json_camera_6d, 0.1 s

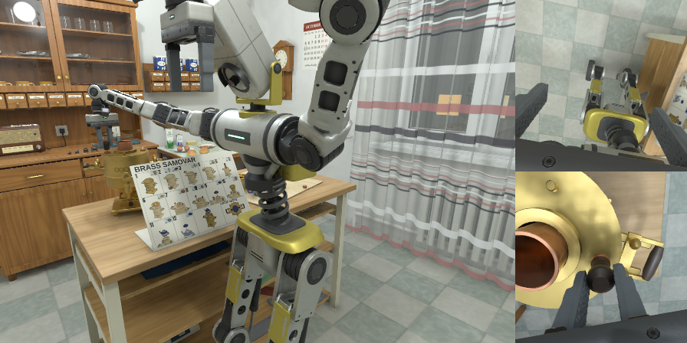R -632 -118 1269, 1 96 27, -65 20 -73, 27. L -119 -153 539, 1 96 27, -62 -21 76, 110. Base. Camera 524, -1 -96 -27
{"right": {"position": [-0.632, -0.118, 1.269], "rotation": [0.756, 0.168, -0.633, -0.655, 0.205, -0.728], "gripper": 0.027}, "left": {"position": [-0.119, -0.153, 0.539], "rotation": [-0.787, 0.172, -0.592, -0.617, -0.206, 0.760], "gripper": 0.110}, "base": [0.000, 0.000, 0.000]}

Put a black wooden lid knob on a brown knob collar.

{"right": {"position": [-0.632, -0.116, 1.269], "rotation": [0.756, 0.168, -0.633, -0.655, 0.204, -0.727], "gripper": 0.000}, "left": {"position": [-0.119, -0.153, 0.539], "rotation": [-0.787, 0.172, -0.592, -0.617, -0.206, 0.760], "gripper": 0.110}, "base": [0.000, 0.000, 0.000]}
